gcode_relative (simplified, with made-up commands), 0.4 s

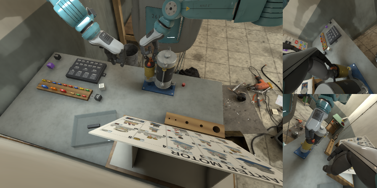R 494 -124 262, 0 0 -100, 11 99 0, 10, tips 15 29 124, 16 64 125, 6 44 74. L 373 -18 200, 14 17 -97, -27 95 13, 3, tips 19 -34 124, 16 -60 124, 7 -45 63. Base. Camera 847 83 668, -49 -16 -85, -26 97 -4

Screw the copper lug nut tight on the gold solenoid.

T1 G91 G1 X0.0 Y0.0 Z0.0 A0.0 B0.0 C0.0 S10.1
T2 G91 G1 X0.0 Y0.0 Z-0.9 A-1.5 B-1.6 C9.0 S4.6
T2 M100 (thumb) -0.2 1.2 0.2
T2 M100 (index) -0.2 -1.8 -0.4
